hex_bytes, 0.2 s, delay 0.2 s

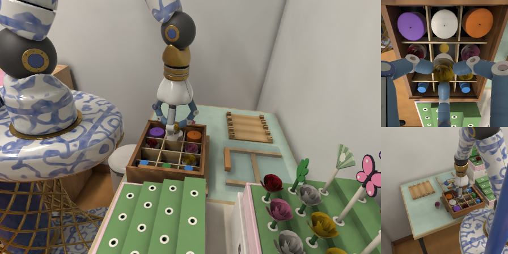R -19 347 512, -1 100 0, 82 1 -58, 32, tips 0 -26 133, 19 11 132, -21 11 132. Base. Camera 1247, 4 55 83, 100 -8 0

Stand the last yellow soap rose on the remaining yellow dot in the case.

8038008FA800800800E19800800800800800800800800800800800800
